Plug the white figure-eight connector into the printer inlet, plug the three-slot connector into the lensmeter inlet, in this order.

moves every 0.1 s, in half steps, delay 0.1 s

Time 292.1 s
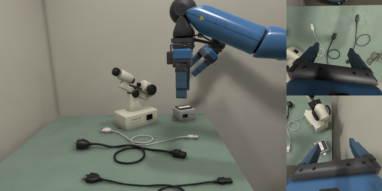C514 R554542529429569514495475597094e666521489 L529544423500600500475500403094e601510398

hold
R511496496503500508500 L500510524499496491500
R526488490507500518500 L501524564501492477500
R536484487510500526500 L508528584501488468500
R538482488510500528500 L516522585500486465460
R539482486510500528500 L524516582497486466460
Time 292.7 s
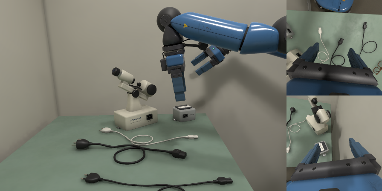C514 R560540526420557518499469595094e676521485 L530549437519598501483504402094e594504404

R539480484511500531500 L532508577495486467460
R539480484511500531500 L542500570492486468462
R539482484512500529500 L547494564492486468500
R538482483510498528500 L536492544492490477500
R537482485510498528500 L516496518
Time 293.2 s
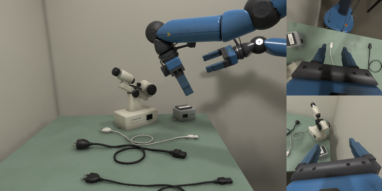C514 R570534522407531522508461592094e695517475 L540550456548588499497501400051e581488417

R534484486509500524500 L503498503501498498500
R527486488507500518500
R522488490506500516500
R521490492506500516500
R515492496503500512500
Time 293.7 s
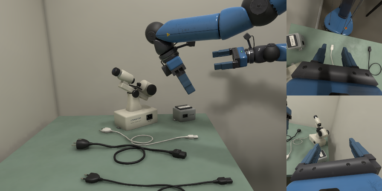C514 R579530519403511523516457589094e705512469 L541550457550587499498500400051e580486419

hold
L500500500
R498498499502500501500
hold
hold
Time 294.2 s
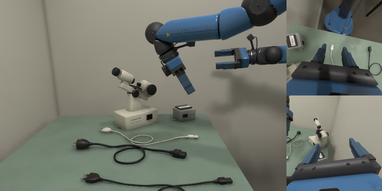C514 R580530519403506523518457588094e706511468 L541550458550587499498500400051e580486419

hold
R502504501 L500504500
R502512501e500514500 L500512500e500512500
R500526500e500528500 L500524500e500530500
R500538500e500538500 L500538500e500540500
R500546500e499542502 L500546500e499538502
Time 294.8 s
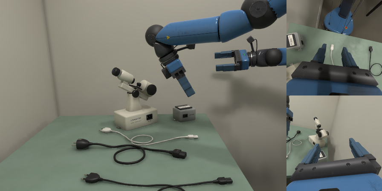C514 R580533519403506523518457588094e706514468 L541553457550587499498500400051e580489419

R500550500e499542502 L500550500e497538501
R500546500e499542502 L500546500e499538502
R500542500e500540500 L500542500e500540500
R501540498e500540500 L500540500e500540500
R501540498e502540501 L500538500e500540500
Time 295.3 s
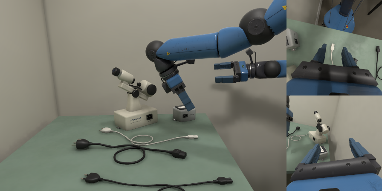C514 R580546519403506523518456588094e706526468 L541566458550587499498500400051e580500419

R500538500e500540500 L500538500e500540500
R500538500e500540500 L502538501e500540500
R500536500e500540500 L502538501e502540501
R502538501e500540500 L500538500e500540500
R502538501e500540500 L501538498e500540500
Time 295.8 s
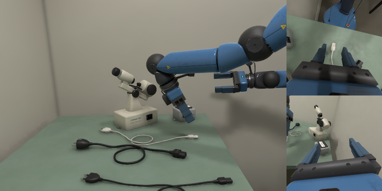C514 R580557519403506523518457588094e706537468 L541578458550587499498500400051e580511419

R501540498e500538500 L501538498e500540500
R501536498e502538501 L500534500e500538500
R500526500e503538499 L500526500e503542499
R500512500e503524499 L500512500e503528499
Le500508500
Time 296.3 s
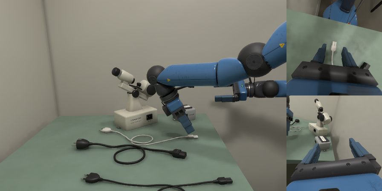C514 R580567519403506523518457588094e706548468 L541587458550587499498500400051e580522419

L500500500
hold
hold
L500502500
L500512500500502500500
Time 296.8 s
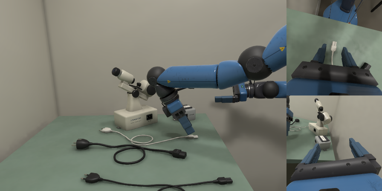C514 R580567519403506523518457588094e706548468 L541588457550587499498500400051e580523419

L500524500500504500488
L502530501
L502528501
L500516500
hold
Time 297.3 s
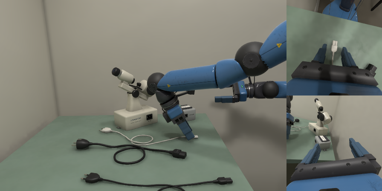C514 R580567519403506523518457588094e706548468 L541594458550587498496500400041e578520421

hold
L500500500500500500461
hold
hold
hold
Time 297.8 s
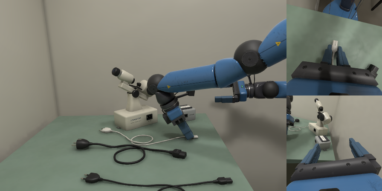C514 R580567519403506523518456588094e706548468 L541594458550587498496500400020e578519421

hold
hold
L503486503500486500500
L505474509500472500500
L509476508500466500500
L509482510500464500500
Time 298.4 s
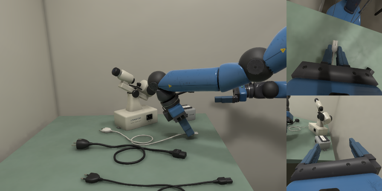C514 R580567519403506523518457588094e706548468 L542591459549587505510500401019e581524418

L508488512501462498500
L510488513501462498500
L512490514500462500500
L511492516500464500500
L512492518501464498500
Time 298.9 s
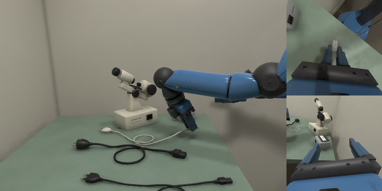C514 R580567519403506523518457588094e706548468 L544588462545587521542500409019e588534413

L512492518501464498500
L512494518502464501500
L512494518502462501500
L511494520500462500500
L511496520500464500500
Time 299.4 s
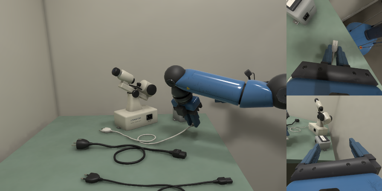C514 R580567519403506523518457588094e706548468 L547586467534587537573500432019e597542408

L511498520500464500500
L511498520500464500500
L510500522500464500500
L508500521502462501500
L507502520502462501500
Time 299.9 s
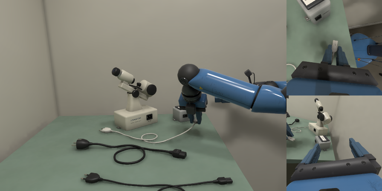C514 R580567519403506523518457588094e706548468 L550585474519587546592500462019e605547406

L507502520500464500500
L506502522500464500500
L504504521500464500500
L504504521500464500500
L502504520502464501500
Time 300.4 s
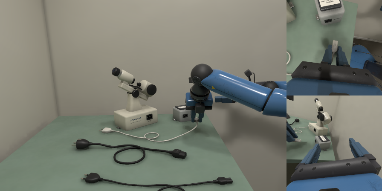C514 R580567519403506523518457588094e706548468 L551586479502587550600500496019e613551404

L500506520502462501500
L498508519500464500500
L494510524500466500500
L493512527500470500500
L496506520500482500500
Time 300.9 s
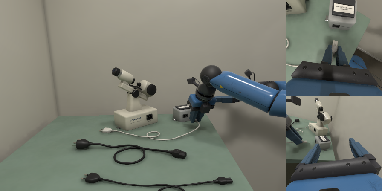C514 R580567519403506523518456588094e706548468 L550589486485587548595500530019e618552405

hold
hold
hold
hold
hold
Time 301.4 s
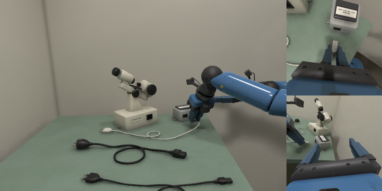C514 R580567519403506523518457588094e706548468 L550589487482587547594500535019e618552406

L500500500
hold
L496500509506500502500
L487498529517500507500
L485498535518500508500
L490498528
L494500519
L496500514
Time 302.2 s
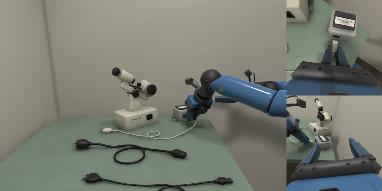C514 R580567519403506523518456588094e706548468 L548589493479581555594500535019e618552407

L496498509
L496498509
L497500507
L497500507
L498500506
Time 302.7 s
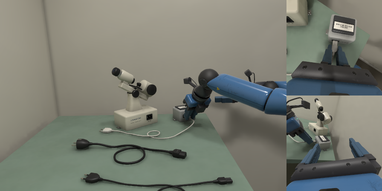C514 R580567519403506523518456588094e706548468 L546589496479581555594501535019e616551409

L498500504
hold
hold
L496500509
L494500515
L494498519502500501500
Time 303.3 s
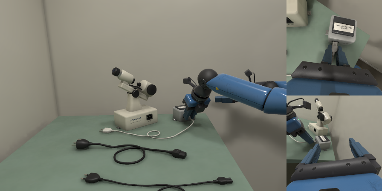C514 R580567519403506523518456588094e706548468 L546589497479581555594500535019e615550410

L493498521
L492498523
L491498522
L491498522
hold
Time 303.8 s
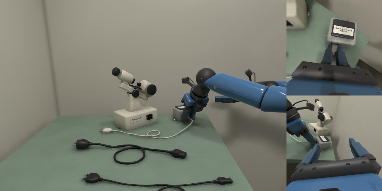C514 R580567519403506523518456588094e706548468 L545589499480582554594500535019e614549412

hold
hold
L498498504
L502500494
L503500493
hold
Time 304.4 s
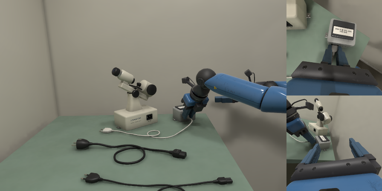C514 R580567519403506524518457588094e706549468 L545589500479581555594500535019e614549411

hold
R502498496 L502500496
L501500498498500499520
L501500498
L500500500
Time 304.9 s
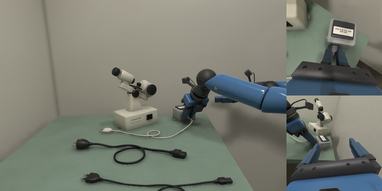C514 R580567519403506523518457588094e706548468 L545589500479580556594500535019e614549411

hold
hold
hold
hold
L500500500
hold
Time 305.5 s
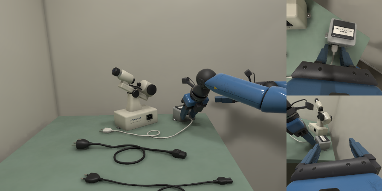C514 R580567519403506523518457588094e706549468 L545589500479581555594500535039e614549411

hold
hold
L504488491489504491500
L506476481477510482500
L503470477475516483500
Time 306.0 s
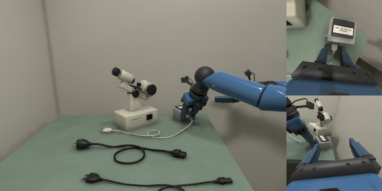C514 R580567519403506523518456588094e706549468 L546587498484585551594498533039e613548412

L502472475474522489500
L502476475477528497500
L503482477480532500519
L503484477484532502500
L501482477486534503500
